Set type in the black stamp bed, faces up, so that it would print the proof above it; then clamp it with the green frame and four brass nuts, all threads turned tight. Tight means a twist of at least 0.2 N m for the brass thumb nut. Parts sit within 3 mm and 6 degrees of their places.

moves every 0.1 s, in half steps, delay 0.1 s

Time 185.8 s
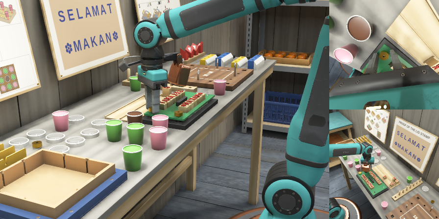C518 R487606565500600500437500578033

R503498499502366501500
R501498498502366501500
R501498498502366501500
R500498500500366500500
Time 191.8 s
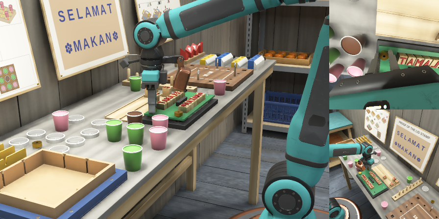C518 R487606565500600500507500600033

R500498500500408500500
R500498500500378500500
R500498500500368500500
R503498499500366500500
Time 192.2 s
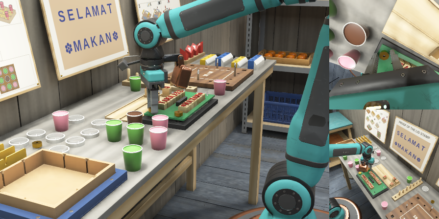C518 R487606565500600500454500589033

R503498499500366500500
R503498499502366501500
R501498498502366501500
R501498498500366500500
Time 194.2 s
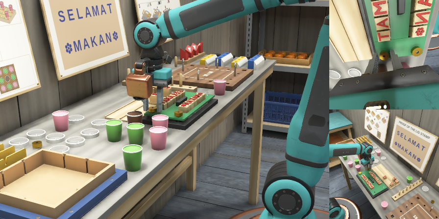C518 R487606565500600500599500486033

R500498500500366500500
R502498501500366500500
R503498499500374500482
R503498499501414498500
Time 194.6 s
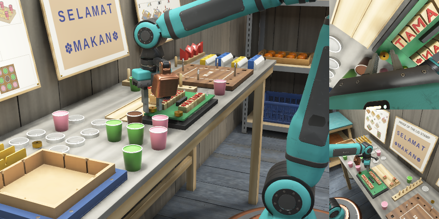C518 R487606565500600500578500563033

R501498498501466498500
R502498501500536500500
R500498500500590500500
R502498501500622500500
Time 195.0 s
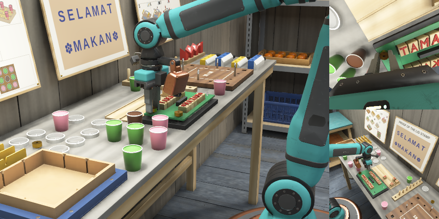C518 R487606565500600500569500572023

R502498501500632500500
R502498501500634500500
R502498501500636500500
R502498501500636500500
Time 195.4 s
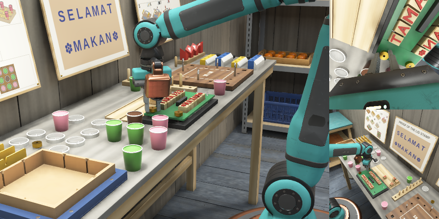C518 R487606565500600500600500502023

R503498499500636500500
R503498499500636500500
R503498499500636500500
R503498499500634500500
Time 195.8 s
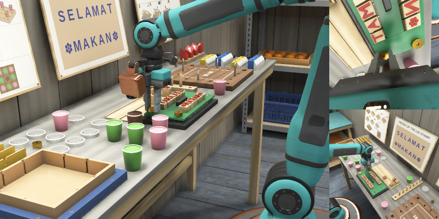C518 R486606565500600499569499428023

R503498499500634500500
R503498499500634500500
R503498499500636500500
R503498499500636500500
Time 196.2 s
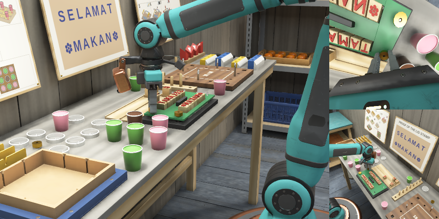C518 R486606565500600499495499400023

R503498499500636500500
R503498499500634500500
R503498499500634500500
R503498499500634500500
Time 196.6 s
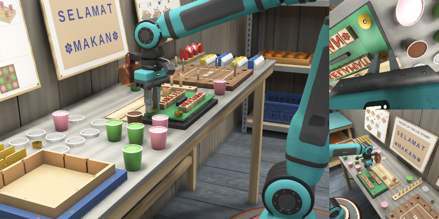C518 R486606565499600500423500436023

R503498499500636500500
R503498499500634500500
R501498498500634500500
R501498498500634500500
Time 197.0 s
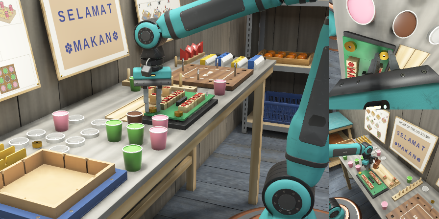C518 R487606565500600500401500513023

R501498498500634500500
R501498498500634500500
R501498498499634502500
R501498498499634502500
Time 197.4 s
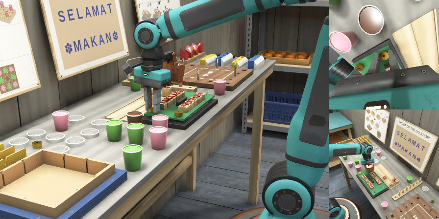C518 R487606565500600501442500581023

R501498498499626502500
R501498498500588500500
R501498498500544500500
hold
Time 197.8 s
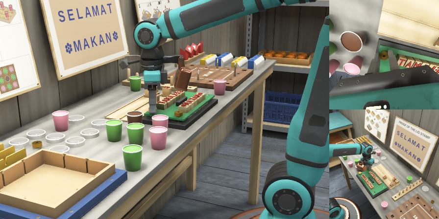C518 R487606565500600501505499600023

hold
R500498500500500500490
R500498500500500500510
R500498500500498500500
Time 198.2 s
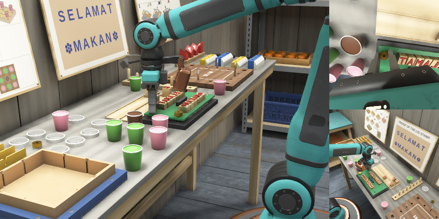C518 R487606565500600501508499600029

R501498498500488500500
R503498499500450500500
R503498499500408500500
R503498499500380500500
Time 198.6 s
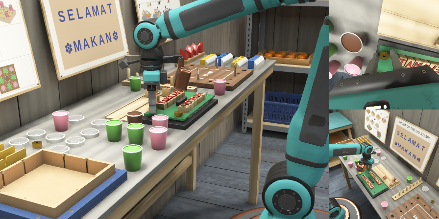C518 R487606565500600501482499598033

R503498499500370500500
R503498499500366500500
R500498500500366500500
R500498500500366500500
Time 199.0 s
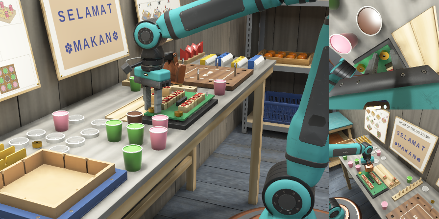C518 R487606565500600500417500555033

R501498498500366500500
R503498499500366500500
R503498499500366500500
R503498499499366502500
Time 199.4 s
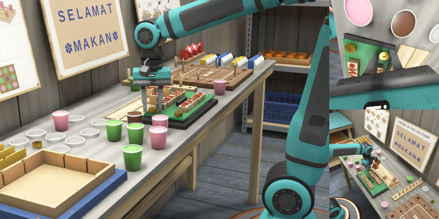C518 R487606565500600500403500477033

R503498499499366502500
R503498499499366502500
R500498500500368500500
R500498500500368500500
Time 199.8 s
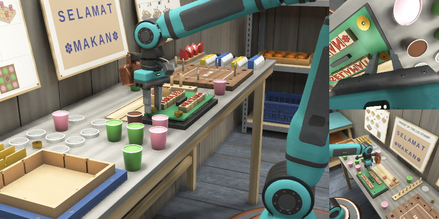C518 R487606565500600500451500413033

R500498500500366500500
R503498499500366500500
R503498499499366502500
R503498499499366502500
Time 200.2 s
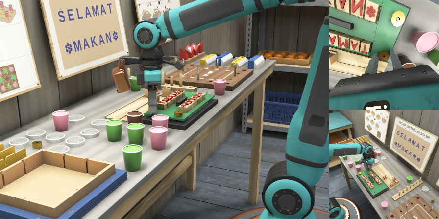C518 R487606565500600500530500405033

R502498501500366500500
R502498501500366500500
R500498500500366500500
R501498498500366500500
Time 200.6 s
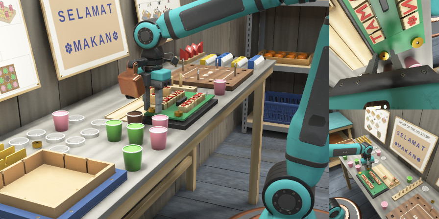C518 R487606565500600500590500457033

R501498498500366500500
R503498499500368500500
R502498501500368500500
R502498501501366498500
